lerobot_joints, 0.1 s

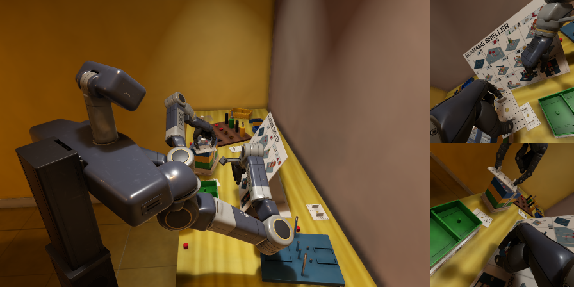R joints 38 63 -67 93 70 -73 -11, 523 -71 103, 4 5 -100, 56 82 6, 5, tips 15 32 125, 16 61 126, 6 43 74, -10 40 66, -22 39 59. L joints -52 87 65 99 -53 -103 -66, 516 103 214, -1 0 -100, -85 52 1, 34, tips 15 -13 124, 15 -79 125, 6 -45 62, -10 -43 56, -22 -42 51. Torso joints 563. Base. Camera -275 -671 795, 66 59 -46, 66 -75 -2
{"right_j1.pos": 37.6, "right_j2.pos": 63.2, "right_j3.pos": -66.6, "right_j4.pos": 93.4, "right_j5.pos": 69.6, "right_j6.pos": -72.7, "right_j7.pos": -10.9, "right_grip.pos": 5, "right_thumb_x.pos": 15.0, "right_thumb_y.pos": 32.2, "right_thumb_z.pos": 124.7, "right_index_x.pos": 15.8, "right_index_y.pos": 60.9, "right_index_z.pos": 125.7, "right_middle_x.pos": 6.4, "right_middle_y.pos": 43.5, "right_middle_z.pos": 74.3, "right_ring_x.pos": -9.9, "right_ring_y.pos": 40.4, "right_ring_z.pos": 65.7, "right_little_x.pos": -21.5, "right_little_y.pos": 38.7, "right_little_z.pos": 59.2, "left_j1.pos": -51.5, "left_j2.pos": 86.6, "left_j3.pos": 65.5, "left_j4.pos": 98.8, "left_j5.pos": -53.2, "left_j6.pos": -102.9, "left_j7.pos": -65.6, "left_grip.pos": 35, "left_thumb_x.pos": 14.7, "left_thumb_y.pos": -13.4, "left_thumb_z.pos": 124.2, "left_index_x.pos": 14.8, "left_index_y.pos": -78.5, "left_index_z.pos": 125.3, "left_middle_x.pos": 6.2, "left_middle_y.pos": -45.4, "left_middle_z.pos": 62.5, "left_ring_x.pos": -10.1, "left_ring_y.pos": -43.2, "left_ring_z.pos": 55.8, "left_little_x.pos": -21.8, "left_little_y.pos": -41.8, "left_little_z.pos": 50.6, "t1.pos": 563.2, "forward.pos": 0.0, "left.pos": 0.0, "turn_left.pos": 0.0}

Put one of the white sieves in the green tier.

{"right_j1.pos": 37.5, "right_j2.pos": 63.2, "right_j3.pos": -66.5, "right_j4.pos": 93.3, "right_j5.pos": 69.7, "right_j6.pos": -72.6, "right_j7.pos": -11.0, "right_grip.pos": 5, "right_thumb_x.pos": 14.9, "right_thumb_y.pos": 32.4, "right_thumb_z.pos": 124.6, "right_index_x.pos": 15.7, "right_index_y.pos": 60.9, "right_index_z.pos": 125.7, "right_middle_x.pos": 6.4, "right_middle_y.pos": 43.5, "right_middle_z.pos": 74.0, "right_ring_x.pos": -9.9, "right_ring_y.pos": 40.3, "right_ring_z.pos": 65.4, "right_little_x.pos": -21.3, "right_little_y.pos": 38.7, "right_little_z.pos": 59.3, "left_j1.pos": -59.8, "left_j2.pos": 85.3, "left_j3.pos": 70.5, "left_j4.pos": 105.6, "left_j5.pos": -53.4, "left_j6.pos": -101.6, "left_j7.pos": -71.5, "left_grip.pos": 19, "left_thumb_x.pos": 15.7, "left_thumb_y.pos": -26.3, "left_thumb_z.pos": 123.0, "left_index_x.pos": 16.0, "left_index_y.pos": -66.0, "left_index_z.pos": 124.3, "left_middle_x.pos": 6.3, "left_middle_y.pos": -44.6, "left_middle_z.pos": 63.0, "left_ring_x.pos": -10.2, "left_ring_y.pos": -43.5, "left_ring_z.pos": 55.6, "left_little_x.pos": -21.4, "left_little_y.pos": -41.8, "left_little_z.pos": 50.6, "t1.pos": 563.7, "forward.pos": 0.1, "left.pos": 0.3, "turn_left.pos": 0.0}
